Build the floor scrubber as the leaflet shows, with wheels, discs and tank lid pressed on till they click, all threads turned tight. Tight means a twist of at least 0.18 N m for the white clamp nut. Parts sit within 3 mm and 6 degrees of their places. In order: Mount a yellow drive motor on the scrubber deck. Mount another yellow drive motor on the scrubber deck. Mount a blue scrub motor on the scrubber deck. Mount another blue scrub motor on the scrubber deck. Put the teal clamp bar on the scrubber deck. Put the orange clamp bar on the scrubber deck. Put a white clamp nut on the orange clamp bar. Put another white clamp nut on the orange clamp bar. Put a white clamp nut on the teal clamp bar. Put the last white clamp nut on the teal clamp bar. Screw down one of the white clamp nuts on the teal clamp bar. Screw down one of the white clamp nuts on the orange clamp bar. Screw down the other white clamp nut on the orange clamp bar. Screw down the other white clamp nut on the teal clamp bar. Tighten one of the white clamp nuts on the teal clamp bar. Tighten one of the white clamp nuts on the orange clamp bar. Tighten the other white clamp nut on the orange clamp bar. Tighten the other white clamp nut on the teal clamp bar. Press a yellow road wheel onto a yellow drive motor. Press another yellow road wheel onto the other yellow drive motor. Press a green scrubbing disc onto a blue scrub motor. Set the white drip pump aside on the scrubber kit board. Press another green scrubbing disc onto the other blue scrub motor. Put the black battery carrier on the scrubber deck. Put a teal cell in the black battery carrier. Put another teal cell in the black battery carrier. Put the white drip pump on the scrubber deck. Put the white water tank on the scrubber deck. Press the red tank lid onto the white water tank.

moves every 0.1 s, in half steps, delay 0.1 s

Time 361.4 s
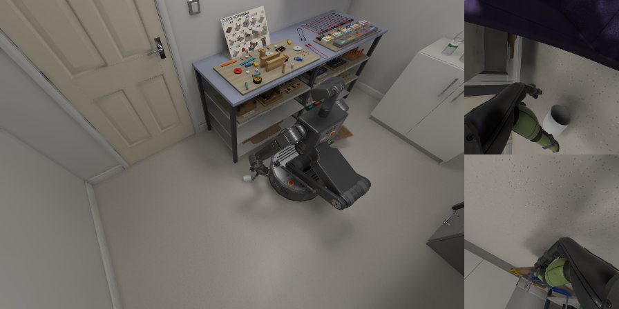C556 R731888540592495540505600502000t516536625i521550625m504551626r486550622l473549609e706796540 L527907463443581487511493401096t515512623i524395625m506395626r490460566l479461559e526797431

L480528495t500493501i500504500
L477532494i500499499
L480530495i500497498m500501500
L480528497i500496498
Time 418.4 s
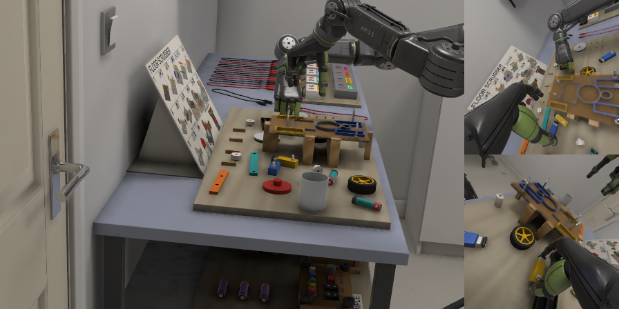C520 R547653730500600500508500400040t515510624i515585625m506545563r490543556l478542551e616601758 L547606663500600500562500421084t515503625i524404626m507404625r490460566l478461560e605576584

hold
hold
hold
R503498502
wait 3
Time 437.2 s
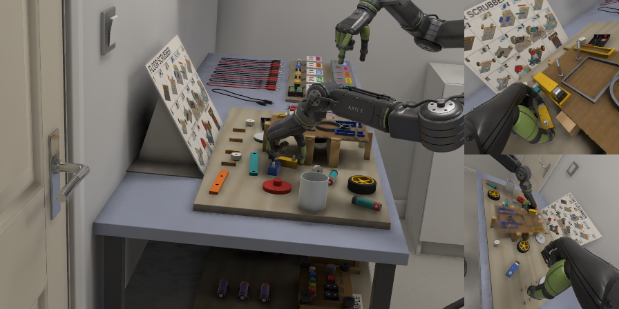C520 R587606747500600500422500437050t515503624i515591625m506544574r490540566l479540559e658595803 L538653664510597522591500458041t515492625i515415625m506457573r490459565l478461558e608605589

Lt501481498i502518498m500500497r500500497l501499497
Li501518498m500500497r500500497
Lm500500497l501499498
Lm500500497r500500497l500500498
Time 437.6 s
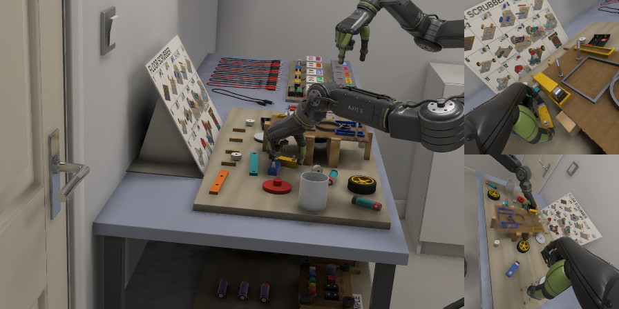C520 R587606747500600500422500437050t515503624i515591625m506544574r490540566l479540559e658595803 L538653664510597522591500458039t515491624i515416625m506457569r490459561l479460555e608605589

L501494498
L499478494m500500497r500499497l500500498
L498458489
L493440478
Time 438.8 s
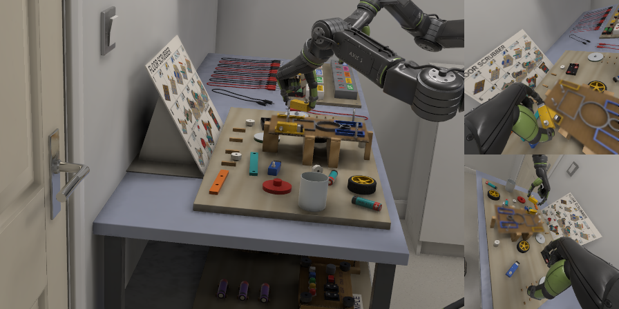C520 R587606747500600500422500437050t515503624i515591625m506544574r490540566l479540559e658594803 L545618673516597518575500434040t515491624i515416625m506456563r490458556l478459551e603589590

L577514604500566500500
L575516603501564498500
L577516607501566498500
L577514604502566501500
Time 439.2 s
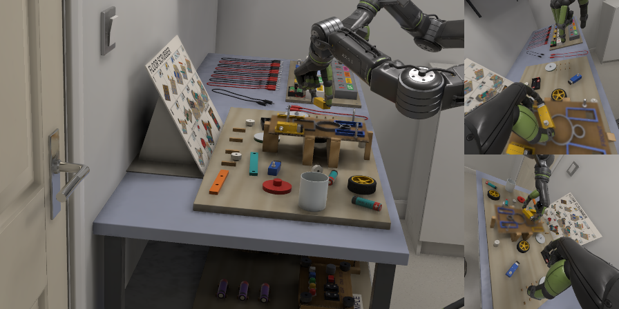C520 R587606747500600500422500437050t515503624i515591625m506544574r490540566l479540559e658595803 L562621695523597508535499406040t515491624i515416625m506456563r490458556l478459551e599593605

L578514602502566501500e493500609
L574522597500562500500e502500613
L566532587500554500500e508494605
L548552560502538501500e508496573
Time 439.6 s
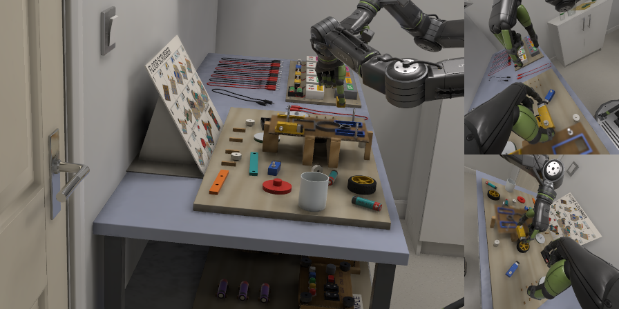C520 R587606747500600500422500437050t515503624i515591625m506544574r490540566l479540559e658594803 L578626717524597496488499401040t515491624i515416625m506456563r490458556l478459551e598594628

L526564533502522501500e509498540
L512574511e505510525
L504574501502502501500e504514512
L502568497e503516509
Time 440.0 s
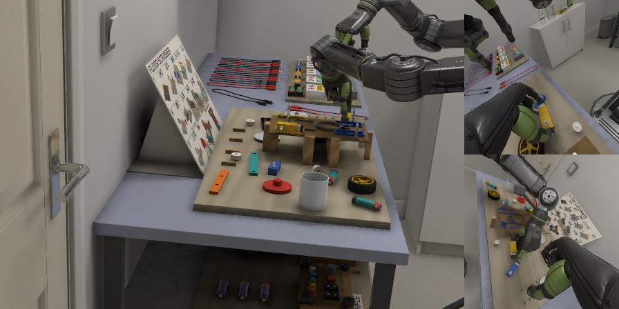C520 R587606747500600500422500437050t515503624i515591625m506544574r490540566l479540559e657595802 L583641723523597493473499404040t515491624i515416625m506456563r490458556l478459551e600594639

L501554498e505514511
L501530498
L502508497
L501500496500500500500
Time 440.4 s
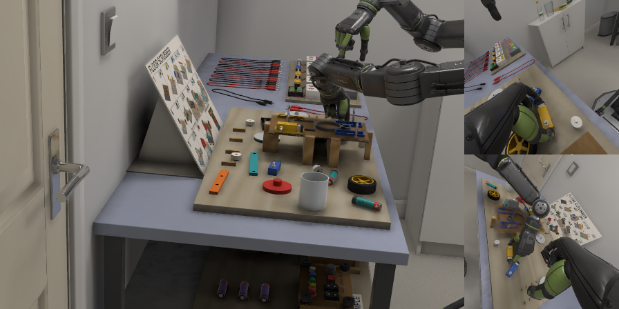C520 R587606747500600500422500437050t515503624i515591625m506544574r490540566l479540559e658595803 L583651724523597493473500404040t515491624i515416625m506456563r490458556l478459551e601597640

hold
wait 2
L503500499
L504504498
L502506497
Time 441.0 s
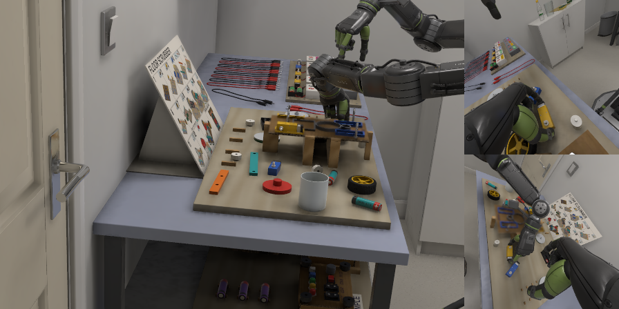C520 R587606747500600500422500437050t515503624i515591625m506544574r490540566l479540559e658595803 L583651724523597493473500404040t515491624i515416625m506456563r490458556l478459551e601597640

L502506497
L501506498
L503506499
L502498497t499482498m500499500r499499500l500499500
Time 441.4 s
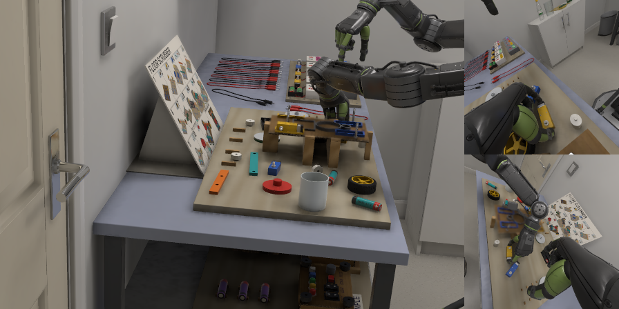C520 R587606747500600500422500437050t515503624i515591625m506544574r490540566l479540559e657595803 L583653723523597493473500404040t515491624i515416625m506456563r490458556l478459551e601598641

L502496497
hold
hold
hold
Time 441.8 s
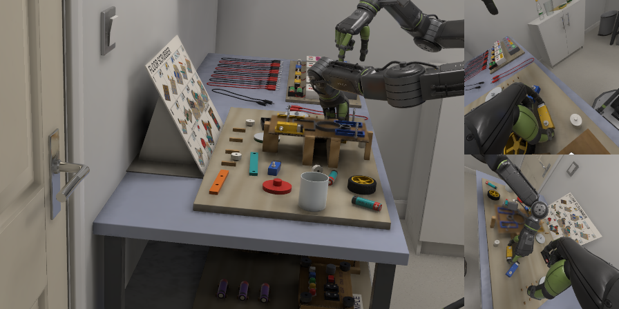C520 R587606747500600500422500437050t515503624i515591625m506544574r490540566l479540559e657595803 L583653723523597493473499404040t514491624i515416625m506455563r490457556l478458551e601598641

hold
Lt501482499
Lt501492500i501508500
Lt500501500i500499500
Lt500502500i500497500
L501492498t500504500i500496500
L498476499t500505500i500494500m500501503r500501502l500501502
L494460501i500496500m500500506r500503504
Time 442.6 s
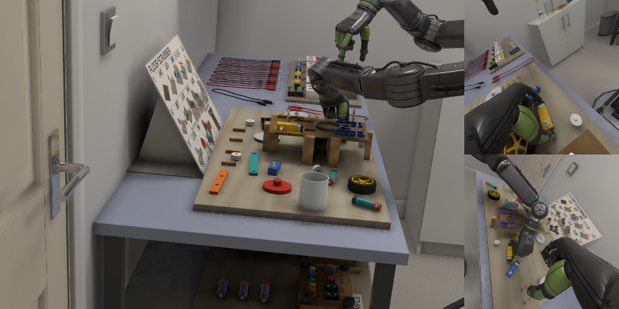C520 R587606747500600500422500437050t515503624i515591625m506544574r490540566l479540559e657595803 L583653723523597493473500404045t514494624i515413625m506455563r490457556l478458551e601598641

L492452502t501502500m500500506r500502506l501502505
L492450502m500500506r500500504l501501504
L490454500m500501505r500500503l500500503
L493458500m500501504r500500502l500500502
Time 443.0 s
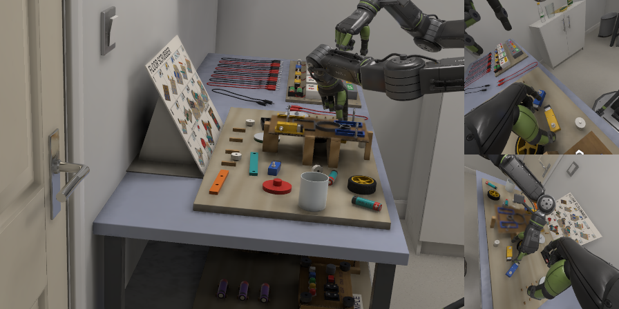C520 R587606747500600500422500437050t515503624i515591625m506544574r490540566l479540559e657595803 L581644724523597493473500404050t515497624i515409625m506455570r490459562l478460556e600593642

L497474498r500500502
Lr500500502l501500502
L502498497r500500502
Ll500500501
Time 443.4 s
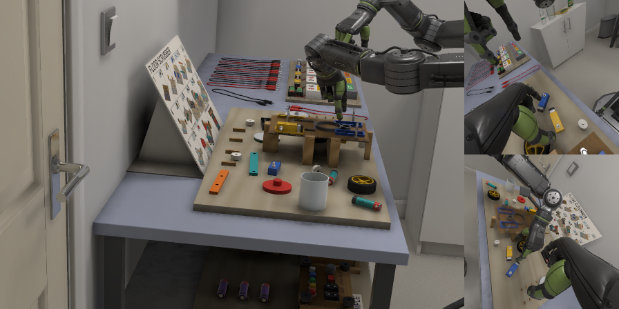C520 R587606747500600500422500437050t515503624i515591625m506544574r490540566l479540559e658595803 L580638724523597493473500404050t515497624i515409625m506456574r490459565l479460559e600591642

Ll500501501
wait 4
Rt500496500i500503500 L501466484499496502500
R502502494500498500500 L501436464499490502500e485466448
R502522480502490504500t500497500 L495432426498478506500e481460397
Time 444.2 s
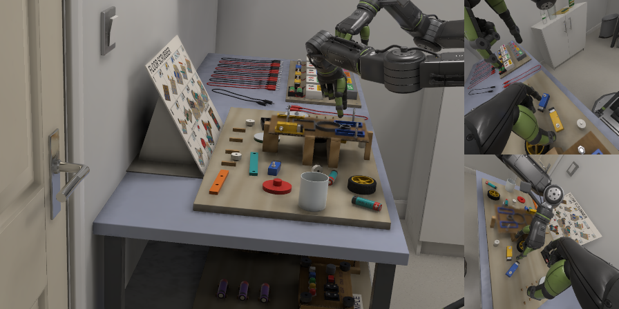C520 R587606748500600500423500437053t515501624i515593625m506544574r490540566l479540559e658595803 L580634723522597493475499403050t515497624i515409625m506456574r490459566l478461560e599590641

R503546463505478506500 L494448392499468509500e486464362
R502568448506468509500 L494460375499464509500
R503584439508462510500 L497466374499464509500
R503592439508460513500 L496466376499462509500
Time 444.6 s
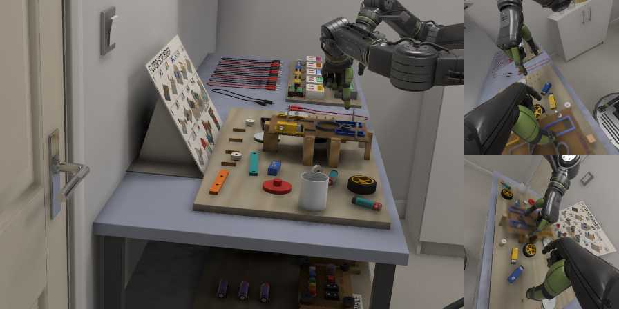C520 R587618739495600503435499424055t515499624i515594625m506544574r490540566l479540559e657599801 L577623700517599497498497400050t515497624i515409625m506456574r490459566l478461560e596582613

R503590439506460512500 L495466377497462508500e541468377
R502586441506462512500 L495466377497464508500e550466389
R503584443508464510500e487542474 L494466375497462508500
R503570456506472509500e493528478 L495466377497462508500
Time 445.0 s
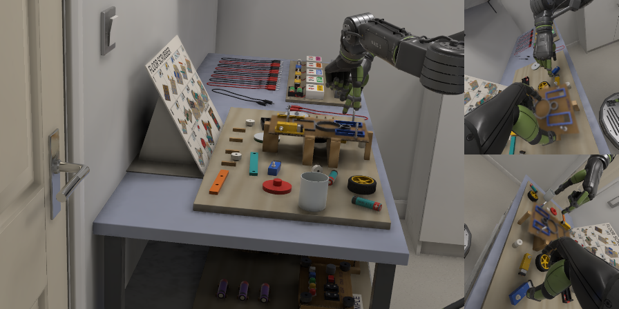C520 R587638726485599505461499408055t515499624i515594625m506544574r490540566l479540559e655610796 L575617673510599500527497404050t515497624i515409625m506456574r490459566l478461560e605575585

R502552472503482507500e500522483 L493466376498464511500
R502534487501490503500 L495470377496464509500
R502508497 L495468387497466508500
R503498499500500500500 L495474409497472508500
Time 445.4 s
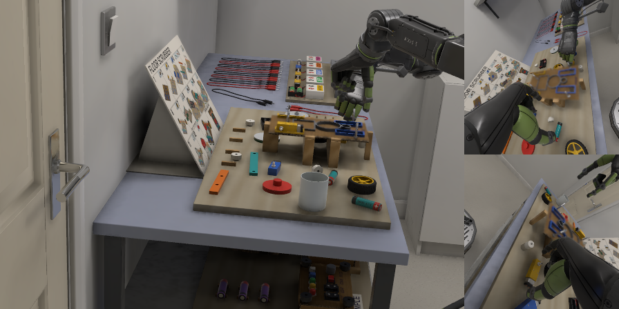C520 R586648721481598505472500404055t515499624i515594625m506544574r490540566l479540559e654615792 L573610647503600501553499415050t515497624i515409625m506456574r490459566l478461560e621571564

L497482434497480505500
L498490467498490503500
L501494491
L502498501500500500500
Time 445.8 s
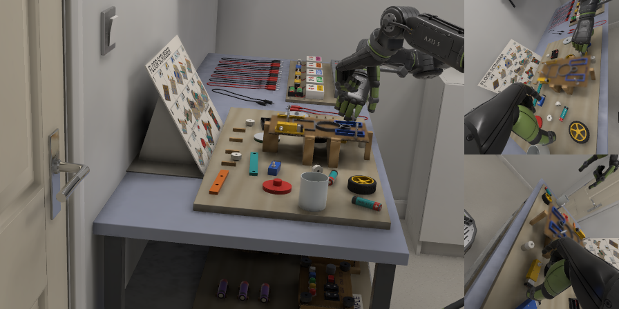C520 R586648721481598506472500404055t515499624i515594625m506544574r490540566l479540559e654615792 L572607635499600500563501423050t515497624i515409625m506456574r490459566l478461560e631571556

hold
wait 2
R503498502 L503496502
R502498504 L502496504
hold
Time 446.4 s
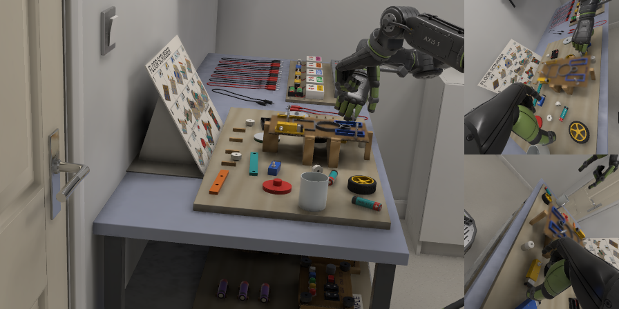C520 R587648721481598506472500404055t515499624i515594625m506544574r490540566l479540559e654615792 L572607635500600500563500422050t515497624i515409625m506456574r490459566l478461560e631571556

hold
hold
R499508502
R498518503500502500500
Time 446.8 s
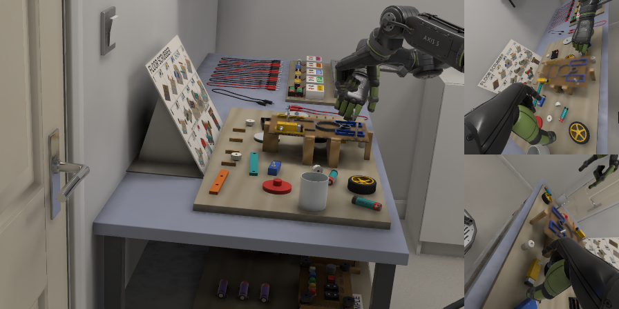C520 R586648721481598505472500404055t515499624i515594625m506544574r490540566l479540559e654615793 L572607635500600500563500422050t515497624i515409625m506456574r490459566l478461560e631571556

R499522502
R499520502
R499520502
R499516502
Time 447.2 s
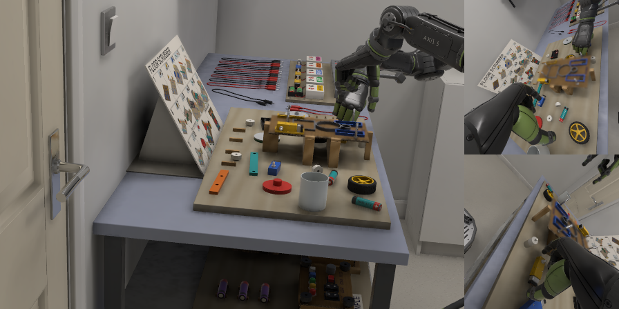C520 R586653722481598506471500404055t515499624i515594625m506544574r490540566l479540559e655616792 L572607635500600500563500422050t515497624i515409625m506456574r490459566l478461560e631571556

R499510502
hold
hold
hold
Rt500512500i500487500
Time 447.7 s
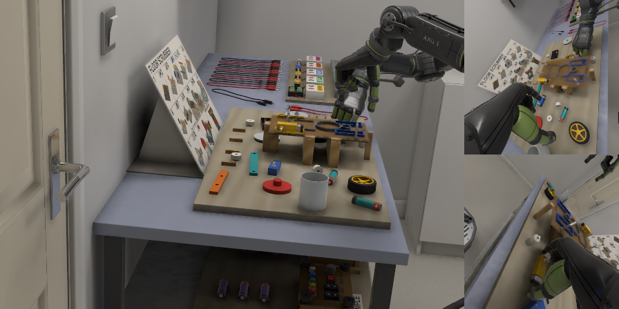C520 R585655722481598506471500404055t515499624i515594625m506544574r490540566l479540559e655617792 L572607635500600500563500422050t515497624i515409625m506456574r490459566l478461560e631571556

hold
Rt500511500i500490500
Rt500499500i500499500
Rt500506500i500492500m500500499r500500499l500500499
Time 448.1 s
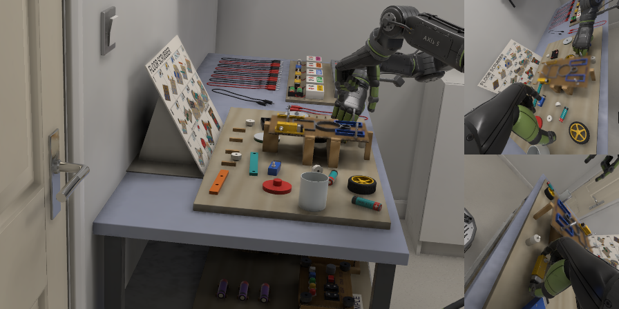C520 R585655722481598506471500404042t515507624i515585625m506544574r490540566l479540559e655617792 L572607635500600500563500422050t515497624i515409625m506456574r490459566l478461560e631571556

Rt501513499i501486499m500500497r500500497l500500497
Rt501518499i501482498
Rm500500497r500500497
Rt500519498i501482498m500500497r500500497l501501498
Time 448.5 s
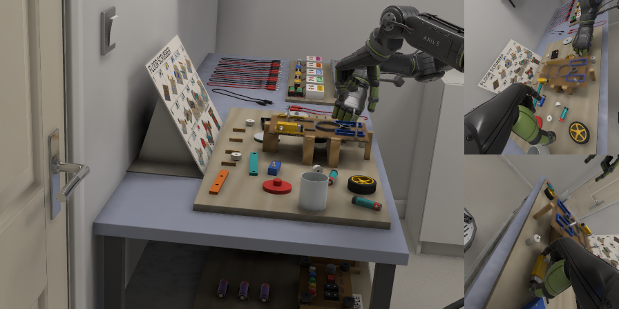C520 R585655722481598506471500404041t515508624i515583625m506544571r490540563l479540557e655617792 L572607635500600500563500422050t515497624i515409625m506456574r490459566l478461560e631571556

Ri502482498m500500497l501501498
Rm500500497r500500497l500501498
hold
Rm500500497r500501497l500500498
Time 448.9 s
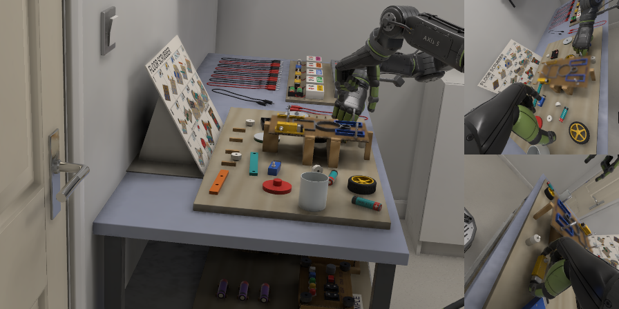C520 R585655722481598506471500404040t515508624i515583625m506544567r490540560l479541554e655617792 L572607635500600500563500422050t515497624i515409625m506456574r490459566l478461560e631571556

R503478499
R503444499m500500497l500501498
R491418499493508495500m500501498r499501498
R476406493480520486500
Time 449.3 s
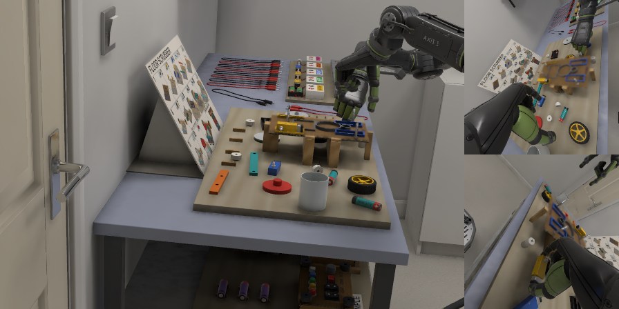C520 R585647722481598505471500404041t515508624i515583625m506544564r490541557l478541552e654616792 L572607635500600500563500422050t515497624i515409625m506456574r490459566l478461560e631571556

R462418488470530480500
R453446487465538473500m500501499r500502499l500500499
R450472488462540471500
R450484488460540473500
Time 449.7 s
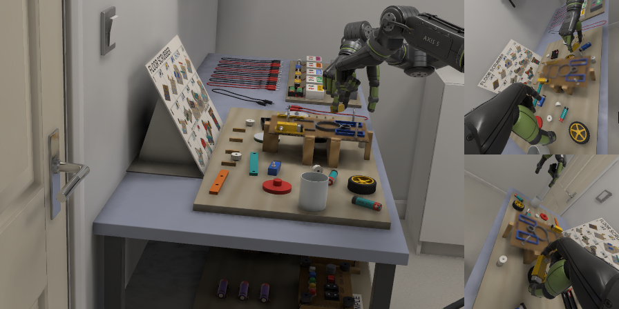C520 R577633719497599485448486416041t515508624i515583625m506545563r490543556l478542551e647613790 L572607635500600500563500422050t515497624i515409625m506456574r490459566l478461560e631571556

R450486488459542472500
R450488488459542472500
R451490486460540473500
R454492485460540473500
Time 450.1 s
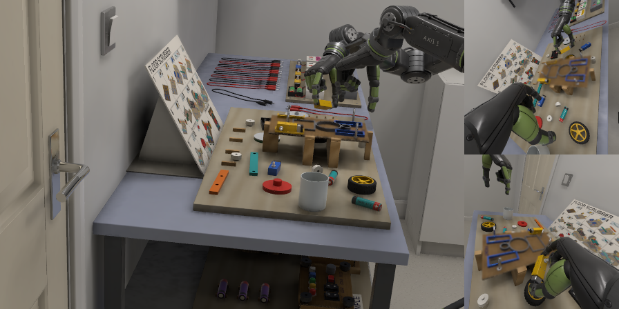C520 R566630715509589455422478442041t515508624i515583625m506545563r490543555l478542551e644617785 L572607635500600500563500422050t515497624i515409625m506456574r490459566l478461560e631571556

R453490487460542473500
R453492487460542473500
R456492487460540473500
R459494486462540474500t502519499
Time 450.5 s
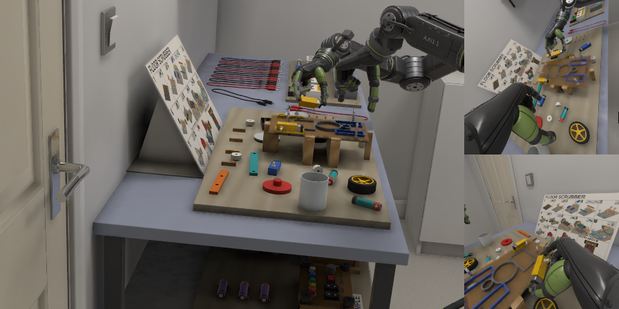C520 R555628711508569428404484475041t515508624i515583625m506545563r490543555l478542551e642621780 L572607635500600500563500422050t515497624i515409625m506456574r490459566l478461560e631571556

R461496486465538476500
R466500486467534477500
R471510490474528482500
R480524494480520486500
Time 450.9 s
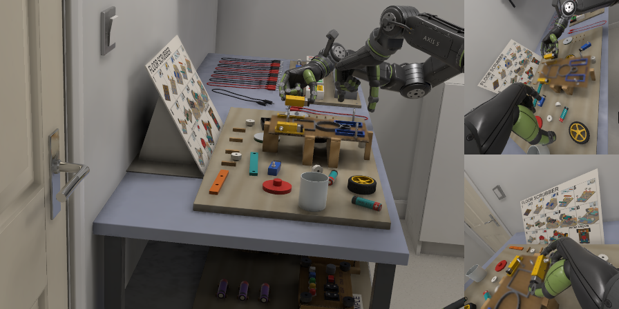C520 R546627707497547412400499503041t515508624i515583625m506545563r490543555l478542551e642626775 L572607635500600500563500422050t515497624i515409625m506456574r490459566l478461560e631571556

R491524496488512492500
R497512498
hold
hold
